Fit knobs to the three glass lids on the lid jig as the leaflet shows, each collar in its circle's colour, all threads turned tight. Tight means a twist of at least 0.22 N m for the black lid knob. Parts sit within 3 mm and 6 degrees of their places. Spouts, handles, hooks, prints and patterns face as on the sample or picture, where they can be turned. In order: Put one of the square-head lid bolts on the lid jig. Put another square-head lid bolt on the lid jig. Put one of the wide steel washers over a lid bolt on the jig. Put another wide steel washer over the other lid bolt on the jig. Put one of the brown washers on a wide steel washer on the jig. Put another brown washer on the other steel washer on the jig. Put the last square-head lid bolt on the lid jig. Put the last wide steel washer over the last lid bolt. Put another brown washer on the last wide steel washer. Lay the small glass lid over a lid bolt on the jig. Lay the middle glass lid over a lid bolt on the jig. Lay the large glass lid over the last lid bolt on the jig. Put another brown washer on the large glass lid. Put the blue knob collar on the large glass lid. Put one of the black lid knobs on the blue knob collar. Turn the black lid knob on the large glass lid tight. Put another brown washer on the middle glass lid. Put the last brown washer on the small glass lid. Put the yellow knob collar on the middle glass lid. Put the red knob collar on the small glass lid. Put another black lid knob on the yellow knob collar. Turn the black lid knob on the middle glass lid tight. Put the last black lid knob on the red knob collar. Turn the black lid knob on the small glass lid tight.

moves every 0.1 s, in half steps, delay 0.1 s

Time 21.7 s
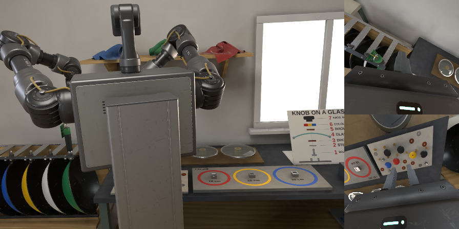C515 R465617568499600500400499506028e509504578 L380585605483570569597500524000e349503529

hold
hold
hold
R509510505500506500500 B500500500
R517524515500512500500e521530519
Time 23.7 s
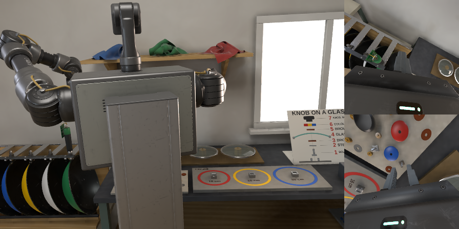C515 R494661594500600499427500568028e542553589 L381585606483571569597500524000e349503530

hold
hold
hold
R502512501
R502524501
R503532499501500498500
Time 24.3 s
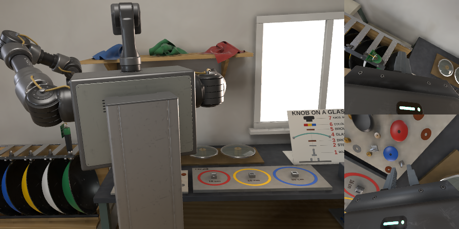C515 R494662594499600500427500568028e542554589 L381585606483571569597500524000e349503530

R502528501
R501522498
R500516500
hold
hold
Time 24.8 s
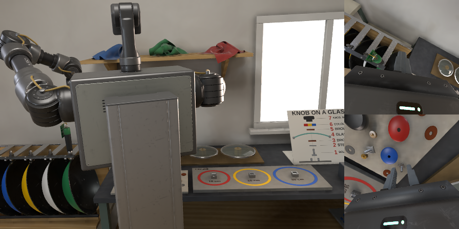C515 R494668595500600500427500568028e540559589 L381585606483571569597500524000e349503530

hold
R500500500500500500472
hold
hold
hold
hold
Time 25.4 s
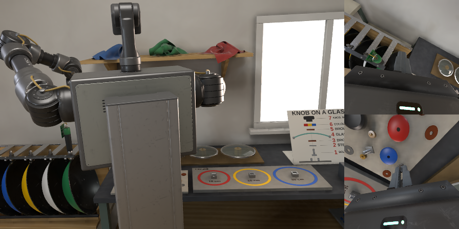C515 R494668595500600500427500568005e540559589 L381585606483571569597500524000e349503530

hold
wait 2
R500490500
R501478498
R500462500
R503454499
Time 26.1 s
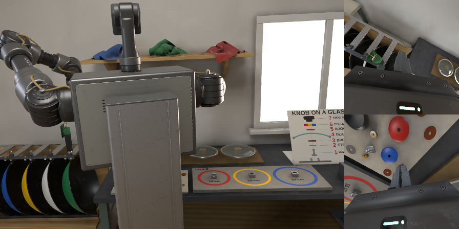C515 R494666594500600500427500568004e541558589 L381585606483571569597500524000e349503530

R511448497500504500500
R525448494500508500500
R544454489500516500500
R560464485500520500500
R582478479500526500500
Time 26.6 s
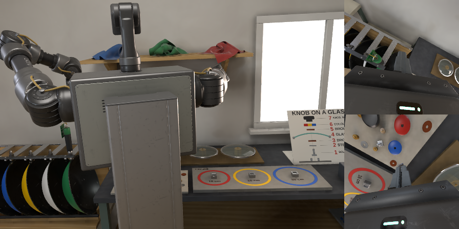C515 R502653593500600501433499575004e552548588 L381585606483571569597500524000e349503530

R598490477500530500500
R606498475499534502500
R607500473499536502500e611510447
R611500473498536499500e613512439
R611500473498536499500e605510432
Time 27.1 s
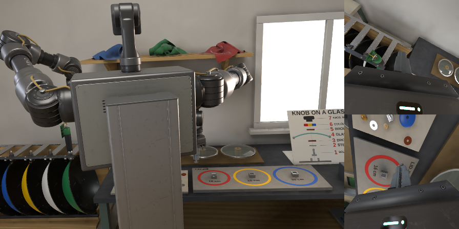C515 R528652586499600500457499590004e578549576 L381585606483571569597500524000e349503529

R609500474500536500500e594504428
R610500472500536500500e590496423
R610502472500536500500e588502415
R609500474500536500500e583510407
R610504472499536497500e574516407
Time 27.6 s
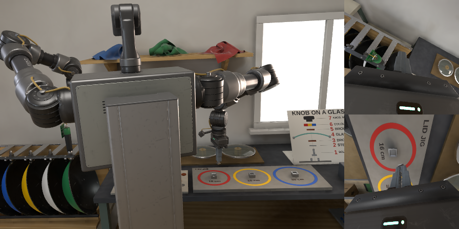C515 R555652580499600500487500599004e601550556 L381585606483571569597500524000e349503529

R610510475499536497500e566510409
R606518475500534500500e553506415
R602526477500532500500
R588530478501528498500
R571530482501524498500
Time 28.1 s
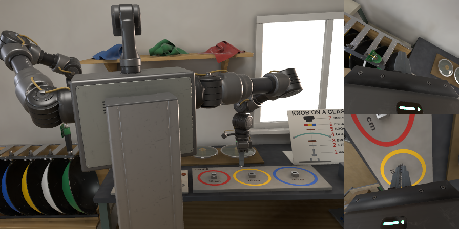C515 R578656574499600500513500599004e612551539 L381585606483571569597500524000e349503529

R551526489500518500500
R537520492500512500500
R519512495500506500500
hold
R500500500
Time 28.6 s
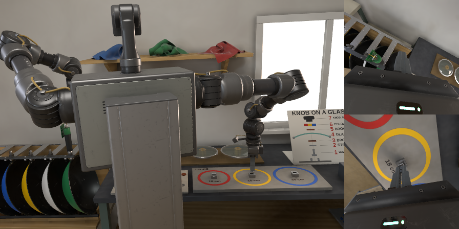C515 R589661571500600500525500597004e615552532 L381585606483571569597500524000e349503529

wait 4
R497502501
R496506502
R497508501
R498508499
R500508500
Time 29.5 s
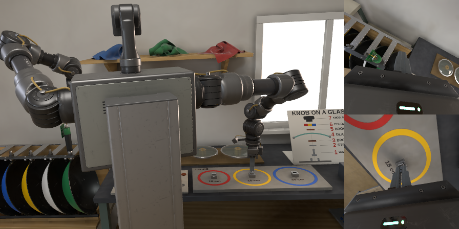C515 R588662572500600500525500597004e615553533 L381585606483571569597500524000e349503529

R500510500
hold
hold
hold
hold
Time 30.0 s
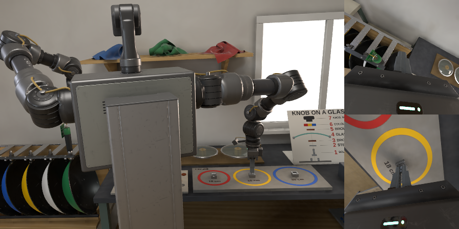C515 R588664572500600500525500597004e614553534 L381585606483571569597500524000e349503529

hold
R497498501500500500524
hold
hold
R500500500
hold
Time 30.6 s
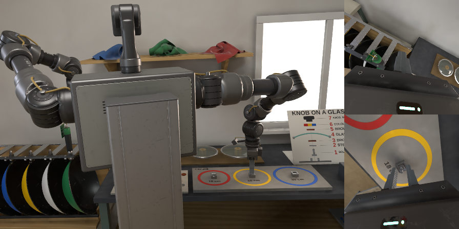C515 R588664572500600500525500597028e614553534 L381585606483571569597500524000e349503529

hold
hold
hold
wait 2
R500496500
R500492500
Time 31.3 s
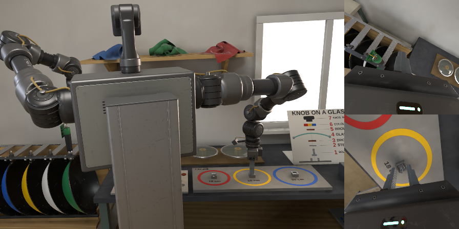C515 R588664572500600500525500597028e614553534 L381585606483571569597500524000e349503529

R498486499
R498480499
R493474500
R482472503
R464476506
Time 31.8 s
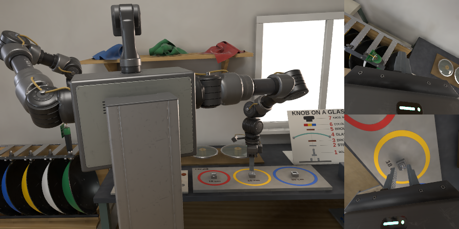C515 R587659572500600500525500597028e615552532 L381585606483571569597500524000e349503529

R444480508
R423486512
R405492515
R394498518500502500500
R385500517
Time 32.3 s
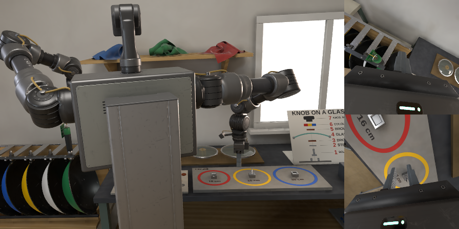C515 R570656575500600500525500597028e611552541 L381585606483571569597500524000e349503529

R384500519
R385500517
R385500517
R385500517500502500500
R385498517e404508580
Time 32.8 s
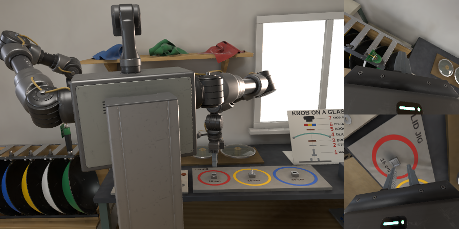C515 R542656580500600500526500597028e594555563 L381585606483571569597500524000e349503529

R385498520e400504573
R385498520e398504565
R384500519500502500500e394510558
R385500517e393506550
R385500517
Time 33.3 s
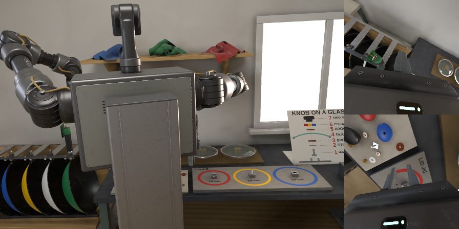C515 R510656585500600500528500596028e564558583 L381585606483571569597500524000e349503529

R384498519
R384498519502502501500
R387500519
R387500519
R388500517
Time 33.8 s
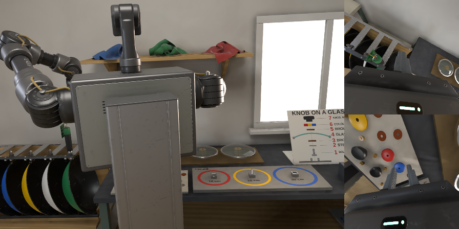C515 R484656589500600500529500596028e541560589 L381585606483571569597500524000e349503529

R387498519500502500500
R387500519
R385500517
R388504517
R389510518
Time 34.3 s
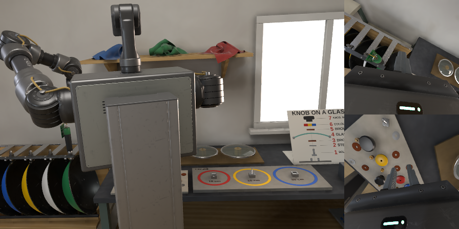C515 R456656594501600500530500596028e513561589 L381585606483571569597500524000e349503529

R396516517502502501500
R412516515
R430514512
R448514509
R469512505
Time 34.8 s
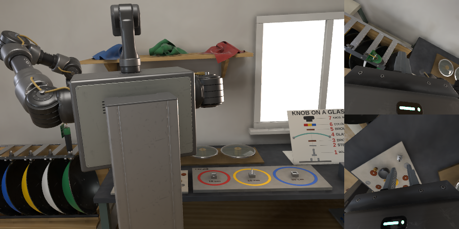C515 R434659597500600500530500595028e487564580 L380585606483571569597500524000e349503529

R486506503
hold
hold
hold
R502512501
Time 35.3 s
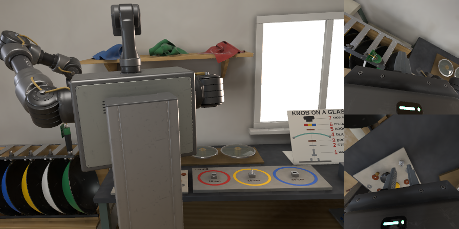C515 R431661598500600501530499595028e482566577 L381585606483571569597500524000e349503529

R501526498
R501534498
R501530498
R500522500
R500516500
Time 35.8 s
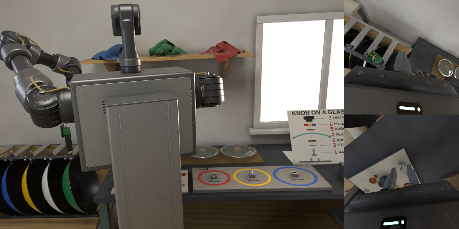C515 R431667598500600500530499595028e481569575 L381585606483571569597500524000e349503529

hold
hold
R500500500
hold
hold
R500500500500500500472
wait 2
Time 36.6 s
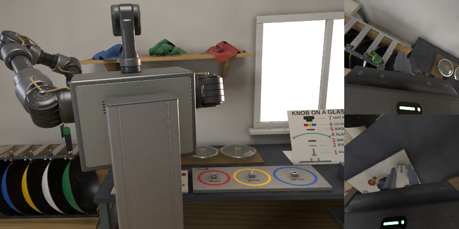C515 R431668598500600501530499595019e480571575 L381585606483571569597500524000e349503529

hold
hold
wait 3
R501490498
R501478498
R502462501
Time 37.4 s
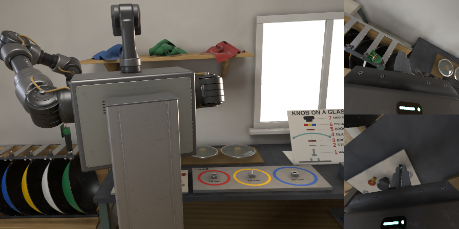C515 R431668598500600501530499595004e480571575 L381585606483571569597500524000e349503529

R503452499
R514446497499504502500
R527446493498508499500
R547454491498514499500e561462534
R566466486500516500500e575460538
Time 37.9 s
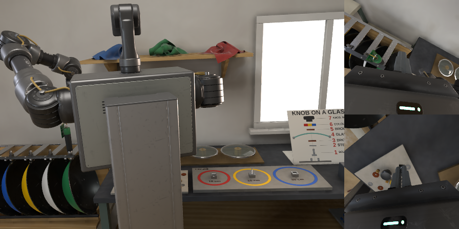C515 R434656598500600501533499594004e487563580 L380585606483571569597500524000e349503529

R590480482500522500500e593472539
R605490476497526501500
R612498476497528501500
R617502476498530499500
R615502475498530499500
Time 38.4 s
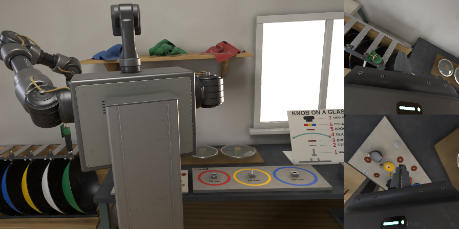C515 R455651593500600500550500586004e511558589 L381585606483571569597500524000e349503529

R613500474498530499500
R615500475500530500500e609488500
R615500475500528500500e605476495
R615500475500528500500e602480489
R615500475498530499500
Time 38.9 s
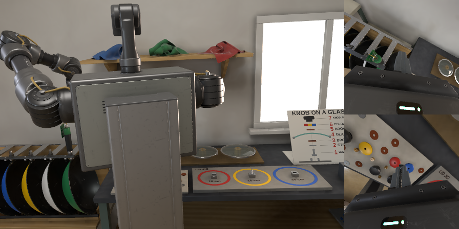C515 R484652587500600501571500571004e539556590 L381585606483571569597500524000e349503529

R618500475498530499500
R617500476500530500500
R615504475500528500500
R612508476500528500500
R610518475498528499500
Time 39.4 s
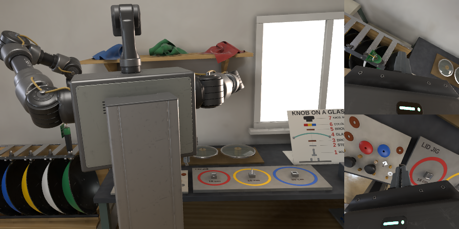C515 R512652581499600501586500551004e567556582 L381585606483571569597500524000e349503529

R604526478498528499500
R593530481500524500500
R576530485501520498500
R557526487501514498500
R537520492500510500500
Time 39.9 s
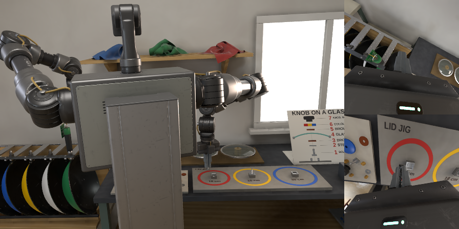C515 R537658575500600500595500531004e589558567 L381585606483571569597500524000e349503529

R519512495
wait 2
R500500500
hold
R500502500
R503504499
